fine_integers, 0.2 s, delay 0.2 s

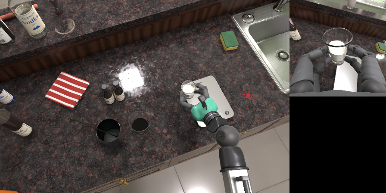R 1024 -210 139, 91 7 -41, 16 -97 19, 37, tips 18 -26 146, 18 27 146, -18 25 146, -18 -24 146. Camera 709 58 952, 40 -11 -91, -33 -94 -4
102439,-21048,13892,25467,3701,16642,3704,1847,-2577,14619,1842,2728,14625,-1842,2487,14609,-1842,-2372,14613

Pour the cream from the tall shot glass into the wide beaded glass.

101674,-12177,14675,24547,3910,16636,2221,1842,-1199,14185,1842,649,13967,-1842,454,13944,-1842,-411,13924
